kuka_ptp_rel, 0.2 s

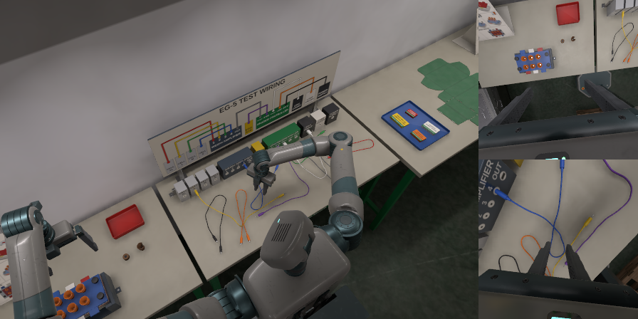R joints 76 45 -88 117 77 -87 137, 524 -207 93, 0 0 -100, -90 -43 -1, 37. L joints 0 125 18 91 126 -104 11, 428 551 542, 0 0 -100, 0 -100 0, 128. Torso joints 786. Base. Camera -138 263 1513, 50 -28 -82, -53 -85 -4

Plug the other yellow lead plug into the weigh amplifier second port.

R: PTP_REL {A1 -1.85, A2 5.91, A3 0.51, A4 3.45, A5 -1.44, A6 0.61, A7 8.69}
R: GRIP(42.5)
L: PTP_REL {A1 -0.05, A2 0.02, A3 0.02, A4 -0.02, A5 0.01, A6 0.01, A7 -0.01}
